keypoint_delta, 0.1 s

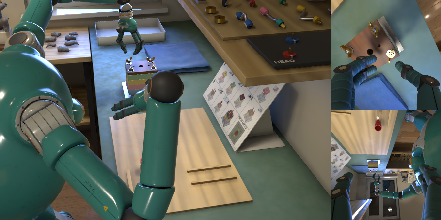R -59 545 911, -24 64 73, -95 1 -32, 126, tips 0 -75 146, 12 74 147, -12 74 147. L -153 695 1650, 9 99 -5, -89 10 44, 37, tips 0 27 145, 12 -26 147, -12 -26 147. Base. Camera 877, 0 52 86, 100 0 0

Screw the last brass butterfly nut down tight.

R500500500t500500500i500500500m500500500 L499504500500500500501500502t500500500i500500500m500500500
